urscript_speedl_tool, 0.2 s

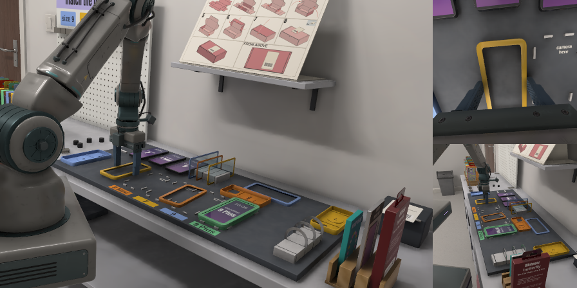R -239 424 1190, 1 100 1, 79 0 -61, 76. Base. Camera 1223, 2 26 96, 100 -9 0

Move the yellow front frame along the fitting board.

speedl(in_tool([0.001, 0.001, 0.020, 0.00, 0.01, -0.03]), a=5)
rq_move(84)
set_base([0.000, 0.000, 0.00])
